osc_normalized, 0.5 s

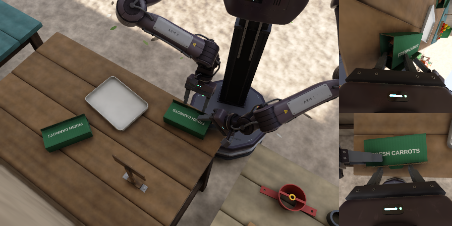R 380 -154 56, 46 -9 -88, -21 -98 0, 72. L 431 -100 34, -15 -75 -64, -14 -62 77, 46. Base. Camera 984 -43 1082, -46 -17 -87, -29 96 -3

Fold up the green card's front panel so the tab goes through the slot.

[0.023, -0.004, 0.006, 0.000, 0.000, 0.000, -0.32, -0.003, 0.001, -0.003, 0.000, 0.000, 0.000, 0.15, 0.000, 0.000, 0.000]
